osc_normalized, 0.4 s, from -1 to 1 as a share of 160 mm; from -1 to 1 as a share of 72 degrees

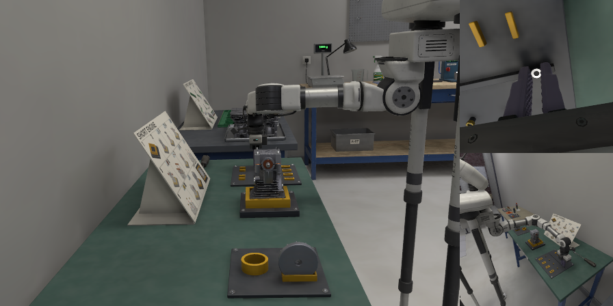R 644 -394 848, 1 -1 -100, -1 -100 1, 12. Base. Camera 666 1247 1290, 5 -97 -23, -100 -4 -4

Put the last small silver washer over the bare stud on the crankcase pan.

[-0.008, 0.045, 0.116, 0.000, 0.000, 0.000, 0.83, 0.000, 0.000, 0.000]
